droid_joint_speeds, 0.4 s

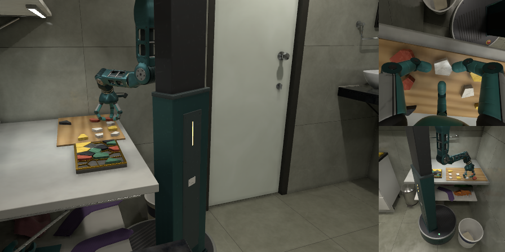R joints -8 -7 97 -35 -70 -117, 377 -19 33, -1 0 -100, -65 76 1, 45, tips 0 -31 137, 26 15 137, -27 15 137. Torso joints 810. Base. Camera -887 925 470, 59 -75 -29, -78 -62 1

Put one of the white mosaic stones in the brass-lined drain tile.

[0.01, 0.00, -0.03, 0.00, 0.05, 0.00, 0.70, 0.000, 0.000, 0.000, 0.000, 0.000, 0.000, 0.000, 0.000, 0.000, 0.000, 0.000, 0.000, 0.000]
